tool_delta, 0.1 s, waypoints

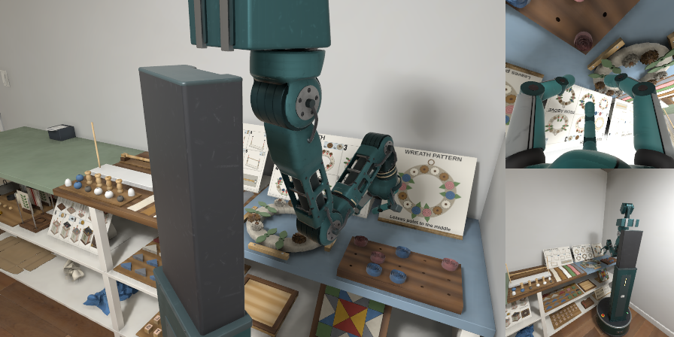R 348 512 950, -20 88 44, -92 -32 22, 53, tips 0 -35 153, 30 17 153, -30 17 152. Base. Camera 1535, 0 38 93, 100 0 0

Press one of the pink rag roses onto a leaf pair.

R509492521512512509500i500500500m499500500 B500500500
